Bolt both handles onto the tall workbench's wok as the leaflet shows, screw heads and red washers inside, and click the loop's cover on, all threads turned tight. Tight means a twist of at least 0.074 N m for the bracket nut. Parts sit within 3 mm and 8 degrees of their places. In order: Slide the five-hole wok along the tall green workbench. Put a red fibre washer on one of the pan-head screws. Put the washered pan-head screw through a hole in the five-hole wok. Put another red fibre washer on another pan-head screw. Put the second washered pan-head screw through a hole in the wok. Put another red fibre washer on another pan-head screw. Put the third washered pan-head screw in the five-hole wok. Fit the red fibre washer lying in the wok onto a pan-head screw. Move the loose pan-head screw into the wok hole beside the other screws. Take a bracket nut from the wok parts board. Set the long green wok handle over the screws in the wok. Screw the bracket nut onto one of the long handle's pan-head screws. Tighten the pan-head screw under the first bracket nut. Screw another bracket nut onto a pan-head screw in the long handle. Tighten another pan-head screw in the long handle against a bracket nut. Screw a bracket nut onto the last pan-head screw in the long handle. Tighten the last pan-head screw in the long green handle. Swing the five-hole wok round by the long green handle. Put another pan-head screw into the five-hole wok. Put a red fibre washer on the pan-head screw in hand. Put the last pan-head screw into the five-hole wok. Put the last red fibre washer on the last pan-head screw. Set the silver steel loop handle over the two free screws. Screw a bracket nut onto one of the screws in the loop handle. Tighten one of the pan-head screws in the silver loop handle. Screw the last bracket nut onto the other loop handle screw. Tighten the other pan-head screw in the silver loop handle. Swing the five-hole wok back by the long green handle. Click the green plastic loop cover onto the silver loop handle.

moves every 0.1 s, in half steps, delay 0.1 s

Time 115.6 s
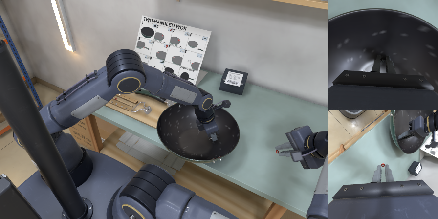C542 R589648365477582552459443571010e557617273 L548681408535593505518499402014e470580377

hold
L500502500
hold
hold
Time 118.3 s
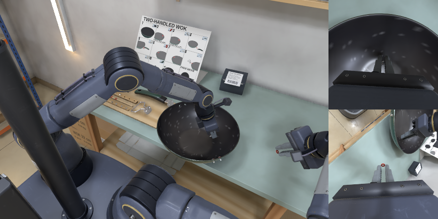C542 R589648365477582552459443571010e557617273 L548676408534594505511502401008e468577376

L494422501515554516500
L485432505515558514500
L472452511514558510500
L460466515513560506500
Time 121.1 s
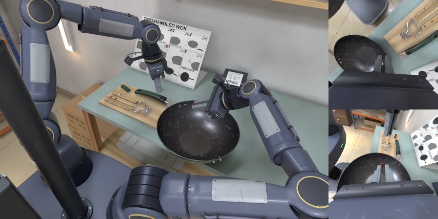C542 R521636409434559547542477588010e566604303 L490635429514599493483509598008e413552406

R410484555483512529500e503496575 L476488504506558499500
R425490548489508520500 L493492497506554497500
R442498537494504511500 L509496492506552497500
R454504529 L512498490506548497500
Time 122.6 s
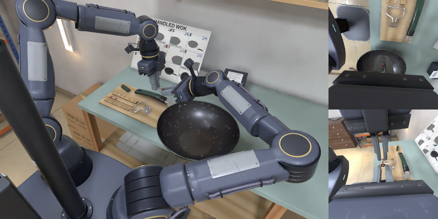C542 R495634425425549545552500586010e566602325 L488633429512599492552501586008e410553409

hold
R494498501
hold
R496500499
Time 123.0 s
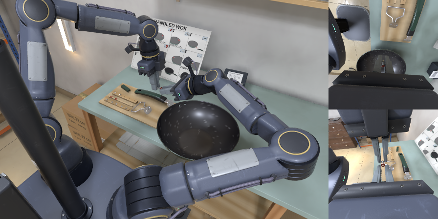C542 R494633426425549545552500586010e566601326 L488633429512599492552501586008e410553409

R496500499
R496500501
R496498501
R496498501
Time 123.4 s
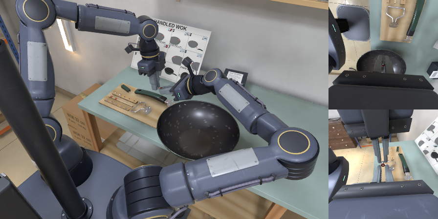C542 R493633426425549545552500586010e566601327 L488633429512599492552501586008e410553409

R496498499
hold
R496500499
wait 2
R496500501
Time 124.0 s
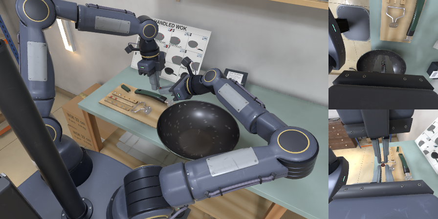C542 R493633426425549545552500586010e566600327 L488633429512599492552501586008e410553409

R494500501e503508504
R494500501
R494500501
R492500503
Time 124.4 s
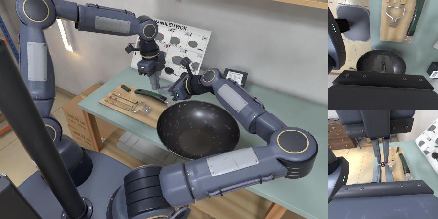C542 R492633426425549545552500586010e566601328 L488633429512599492552501586008e410553409

R491500504
R492500501
hold
hold
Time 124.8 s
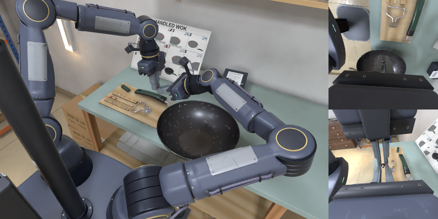C542 R491634427425549545552500586010e566601329 L488633429512599492552501586008e410553409

hold
R498500498500500500507
hold
hold
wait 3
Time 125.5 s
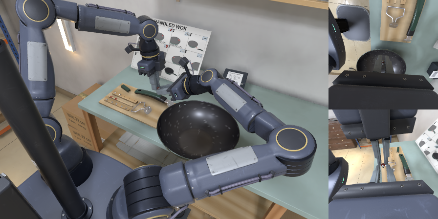C542 R491634427425549545552500586017e566601329 L488633429512599492552501586008e410553409

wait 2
R505496495
R514492489
R524490486
R531492480504500497500
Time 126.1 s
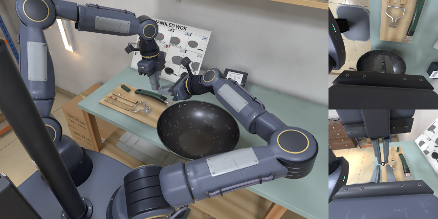C542 R493633426425549545552500586017e566601327 L488633429512599492552501586008e410553409

R543500468508496486500e505504459
R559510455512492476500
R575520444516486465500
R588526433519482456500e495496426 L501500496502502500500
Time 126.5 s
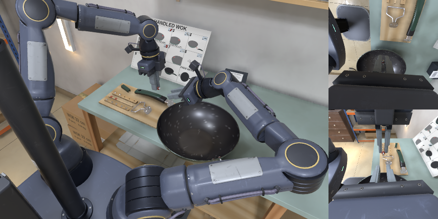C542 R504634419430555546548489587017e567601319 L488633429512599492552501586008e410553409

R593528428519478450500e490496424 L518506476504510501500
R596530426519476448500e489500425 L538512452507518503500
R598530425517474448500 L557518431509526504500
R597530428514474451500 L567522421511530504500
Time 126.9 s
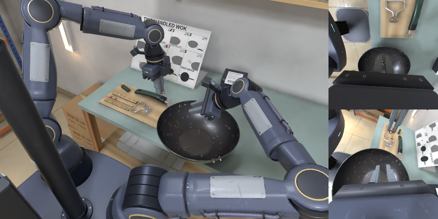C542 R523640405445570545526463589017e565600302 L494635423510599494559499581008e413554409

R599530427513470449500e482504436 L574526412511534504500
R597528428511470449500e483512440 L574524412509534506500
R597528428509470450500e482512442 L572524414509534506500
R596528426507468450500e478508445 L574524412509534506500
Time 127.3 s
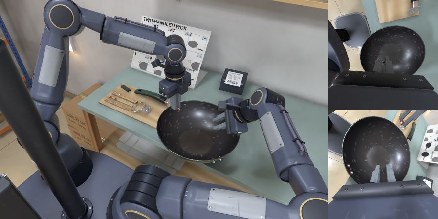C542 R544646390463582543493451587017e562601289 L509640406505600499576497565008e429557406

R595526428505468450500e479512449 L570524414509532506500
R595526428503466451500e479514453 L570524416509532506500
R599526427501466451500e480518455 L572524414507534507500
R597524428497466452500e478514457 L567524419507532507500
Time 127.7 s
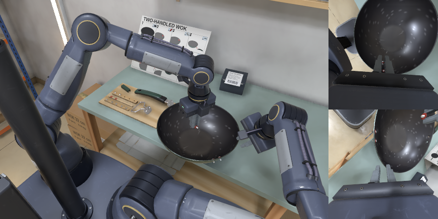C542 R564652375483590540456457579017e557604277 L525645389500600506589498545008e448563398

R597524428495466452500e479516461 L551528434509526506500
R597524428493466452500e479516463 L532530450509518506500
R597524428492466453500e479520465 L511532470511508504500
R590520433490468457500e480518467 L497534484511502502500
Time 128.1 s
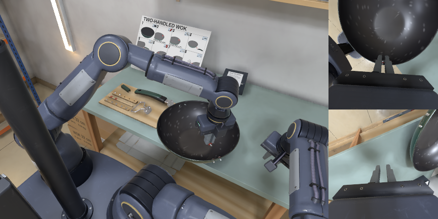C542 R585657361504593536428478565017e553607268 L535651376495599512596501529008e462573388

R572516446492474465500e486516476 L490534492511500502500
R548510463493482475500e489510484 L488532492511500504500
R525506479496490487500 L488528492511500502500
L491520494509500503500
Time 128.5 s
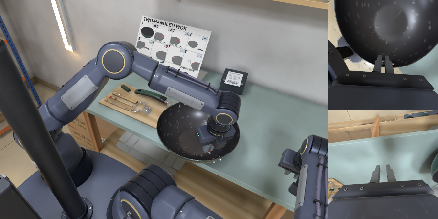C542 R599661351519592533415499552017e549610263 L533658374493598520596501529008e465575384

R498496500500500498500 L495508497
hold
hold
hold
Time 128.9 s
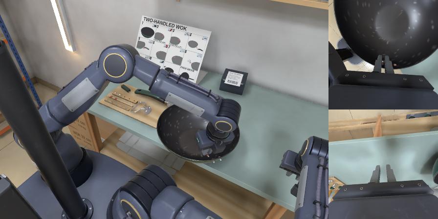C542 R599661351520592533415500552017e549610263 L533660373492597522596501529008e466576382

L505504503506500501500
L512510508513500504500
L516518511519502507500
L521520513521502506500
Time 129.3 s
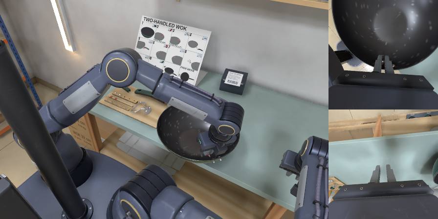C542 R599661351520592533415500552017e549610263 L535662374490596528596501529008e468578380

L520518509521502506500
L516512507519500505500
L511508502515500503500
L504504501509500503500
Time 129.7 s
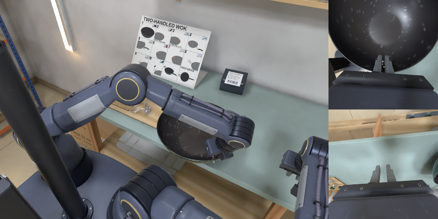C542 R599661351520592533415500552017e549610263 L539665376486590541596502529008e474587372

L500502498504500501500
hold
hold
L498498500
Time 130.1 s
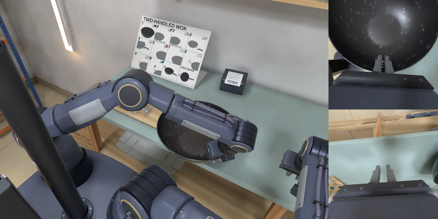C542 R599661351520592533415500552017e549610263 L540666376485589543596502529008e476589370

hold
hold
hold
L497498496
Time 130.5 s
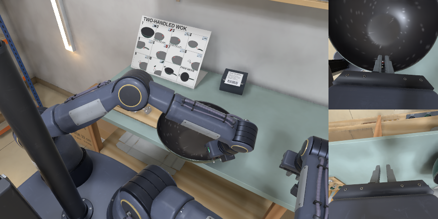C542 R599661351520592533415500552017e549610263 L540666376486589543596502529008e476589370

hold
L497498494
L497498496
L499498494
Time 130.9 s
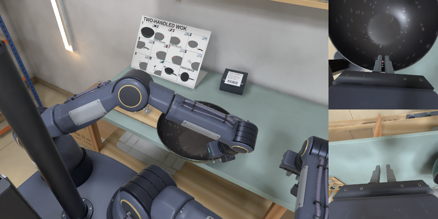C542 R599661351520592533415500552017e549610263 L540666376486589543596502529008e476589369

hold
hold
L496500499
hold
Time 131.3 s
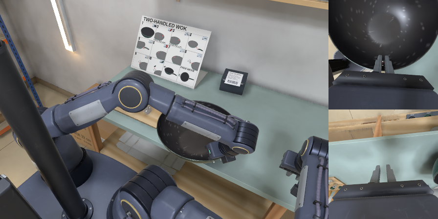C542 R599661351520592533415500552017e549610263 L540666375485589543596502529008e476590369

L498500498
hold
hold
L500500498
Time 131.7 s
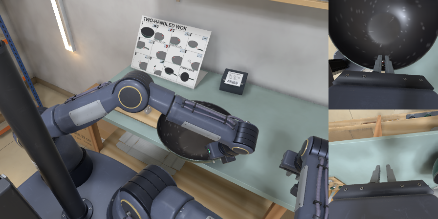C542 R599661351520592533415500552017e549610263 L540666375485589543596502529008e476590369

hold
L499498496500500500500
hold
hold
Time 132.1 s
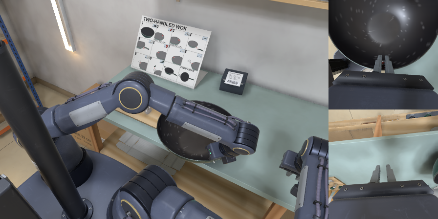C542 R599661351520592533415500552017e549610263 L540666375485589543596502529008e476590369

L498500498
L497502496496500499500
L497502496493500497500
hold
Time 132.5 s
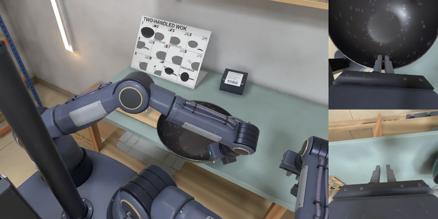C542 R599661351520592533415500552017e549610263 L540667374486590542596502529008e476590369

L496498501
hold
hold
L498500500496500499500
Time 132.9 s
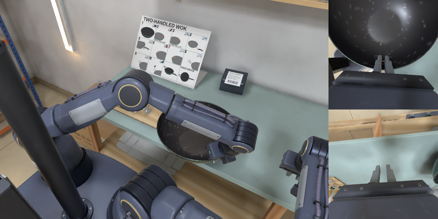C542 R599661351520592533415500552017e549610263 L540667374486590541596502529008e476590370

L498500498491500497500
L498502498487500496500
L497504496485500495500
L497502496482500493500
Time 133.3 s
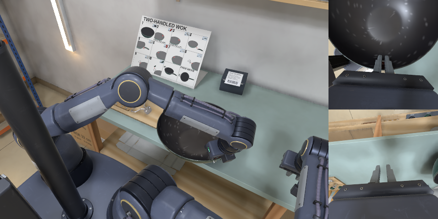C542 R599661351520592533415500552017e549610263 L540667374488593535596502529008e475588372

L497502496485500495500
L498500498487500494500
L498498498500500500500
hold
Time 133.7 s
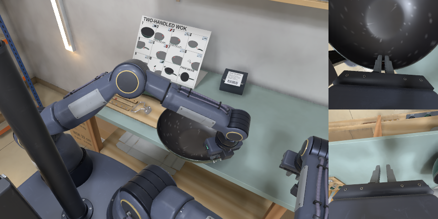C542 R599661351520592533415500552017e549610263 L540668374492596525596501529008e473586378

hold
hold
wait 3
L496500501495500497500
L496502499487500494500
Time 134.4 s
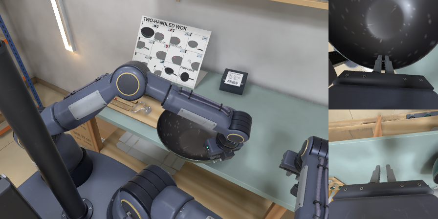C542 R599661351520592533415500552017e549610263 L540667374490596528596501529008e474586376

L496502499481500493500
L498502498483500495500
L498502498487500496500
L498502498491500497500
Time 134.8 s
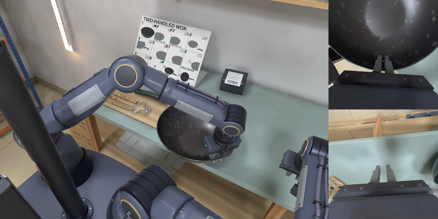C542 R599661351520592533415500552017e549610263 L540668374494598518596500528008e472584382

L498498498504500501500
hold
hold
hold
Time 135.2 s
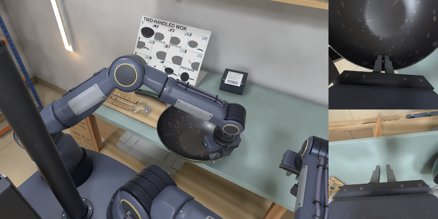C542 R599661351520592533415500552017e549610263 L540668373494598518596501528008e472584382

hold
hold
L496498501500500500505
hold
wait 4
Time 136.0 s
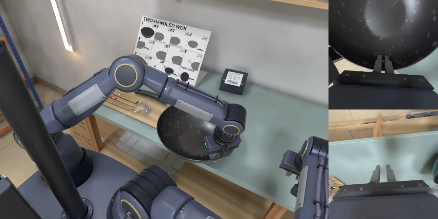C542 R599661351520592533415500552017e549610263 L540668373494598518596501528008e472584382

hold
hold
L498498500495500497500
L497498505487500494500
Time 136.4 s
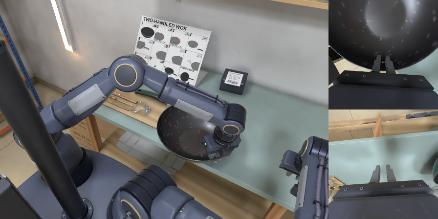C542 R599661351520592533415500552017e549610263 L540668374494598518596501528013e472584382

L496498509476500492500
L494496509472500489500
L493498507470500489500
L496498503470500489500
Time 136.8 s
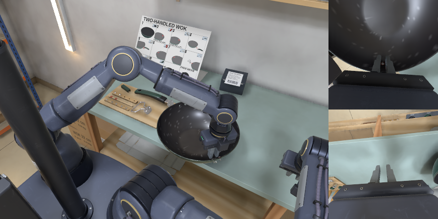C542 R599661351520592533415500552017e549610263 L540668375501600501596499529013e468582390

L498500500476500492500
hold
hold
hold
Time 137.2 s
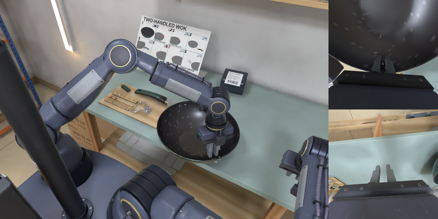C542 R599661351520592533415500552017e549610263 L540668376505599488596499529013e465582399

L498500498500500500497
L496500501500500500497
hold
L498498500500500500497
L498498498
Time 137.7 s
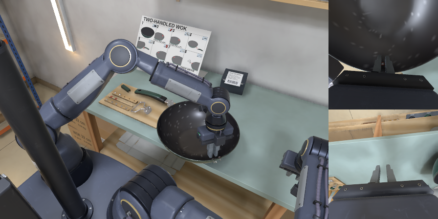C542 R599661351520592533415500552017e549610263 L540668376505599488596499529010e465582399

hold
hold
L499500496
L499500494
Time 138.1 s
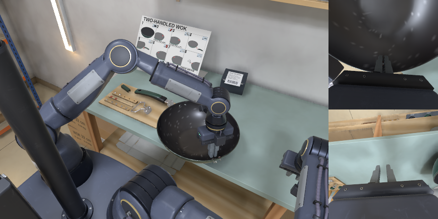C542 R599661351520592533415500552017e549610263 L540668375505599488596499529005e465582399

L499500492
L499500494
L499500494
L499498496
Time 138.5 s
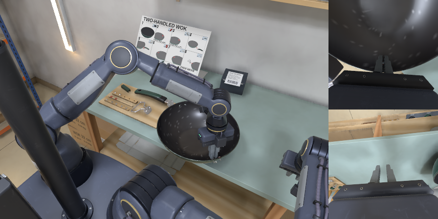C542 R599661351520592533415500552017e549610263 L540668374505599488596499529005e466582399

L499496494
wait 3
L497498496
hold
hold
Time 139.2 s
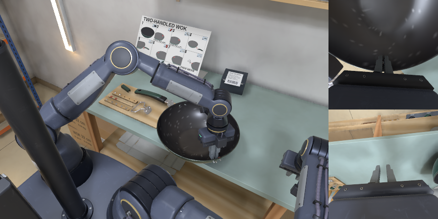C542 R599661351520592533415500552017e549610263 L540668374505599488596499529005e466582398

L499498496
hold
hold
hold
L494496503
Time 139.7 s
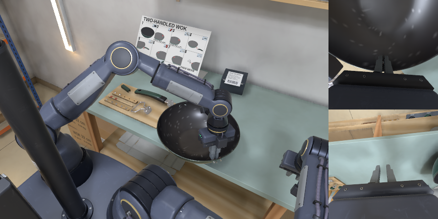C542 R599661351520592533415500552017e549610263 L541668373505599488596499529005e466583398

L493492507498500498512
L494478511493500497500
L496464509489500496500
L495448505485500495500
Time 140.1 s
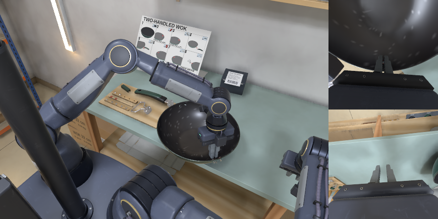C542 R599661351520592533415500552017e549610263 L540666374505599486596499528005e465582399

L496440501481500493500
L498444498483500495500
L498458498487500496500
L498478498491500497500
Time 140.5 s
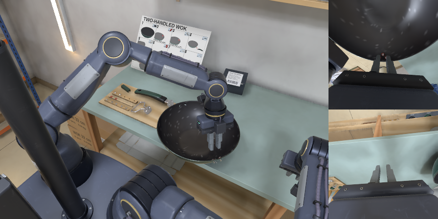C542 R599661351520592533415500552017e549610263 L540655375509596475596498529017e460579405

hold
hold
hold
R471488517500498500500 L475496517501484506540
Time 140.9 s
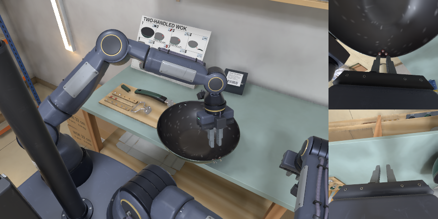C542 R599661351520592533415500552017e549610263 L540653375510595471596498529017e459579406

R444480539500494500500 L451496535500466510540
R419470555500492500500e507474519 L430492553499452514540
R408468563498490500500e513472526 L419492559499444516536
R404466566498490500500e516468534 L416492562499440518500
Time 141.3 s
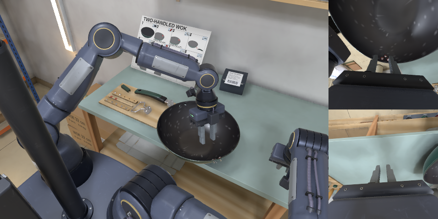C542 R590657357519592534413500549017e550607265 L532652381510596473588504548039e452573409

R402466566500490500500e516462542 L416494562499440518500
R401466569500490500500e519462547 L414494564499438518500
R402470566500490500500e520464557 L414492564499440516500
R403478568500490502500e522466565 L416492564499440516500
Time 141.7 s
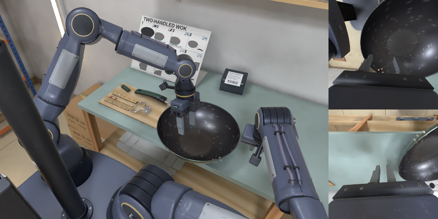C542 R570651371517593534410501543017e553599273 L515651394509597476558514580061e437564411

R401488569500490502500e522466575 L416492562501440516500
R397494571500490500500e523468585 L414492562501438516500
R395496570500490500500e521468594 L414492564501438516500
R397498569500490500500e518472602 L414494564501438514500
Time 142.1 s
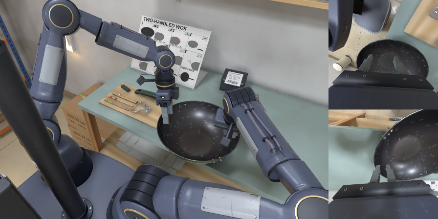C542 R550648385514593535407500537017e557591288 L498650407508598480517519597061e423557410

R399498571500488500500e514474609 L414494564501438514500
R401498569500488500500e508480612 L416500562501440514500
R401498569500490502500e501486618 L416504564501438514500
R399498569500490502500e494492623 L416508564502438512500
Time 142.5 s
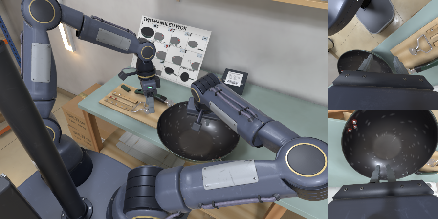C542 R530648399512593535405501530017e560586310 L480649420506598483472518594061e412553408

R399498569500490500500e486496624 L416510562502438512500
R399498569500490500500e478500624 L416510562502440512500
R397498569500488500500e467504624 L414510564502438510500
R401498569502488500500e460508617 L418512562502438510500
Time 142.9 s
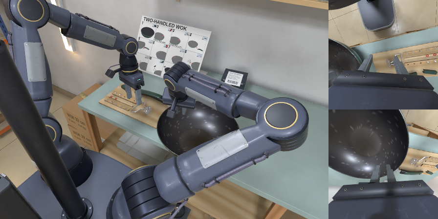C542 R509648414509593535403501523017e556584336 L463651433505599486432513572061e404551406

R401500569502490500500e453512614 L416512562502438510500
R402508566502490502500e446516607 L418510562502440510500
R401518569500490502500e440522604 L416510564504438509500
R400526567500490500500e435528599 L416510564504436509500
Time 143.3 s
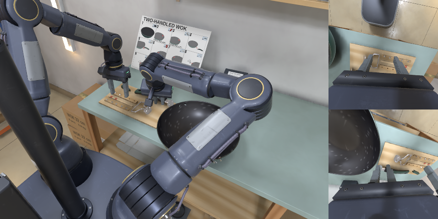C542 R489649428506593536401500516017e547586360 L446654446504599489407508537061e399551406

R404530566502490500500e431532592 L418510562503438508500
R404532566502490500500e428536584 L418510562503438508500
R406532566502490502500e424536575 L418510562505436507500
R411536561502490502500e424536564 L418512562505436505500
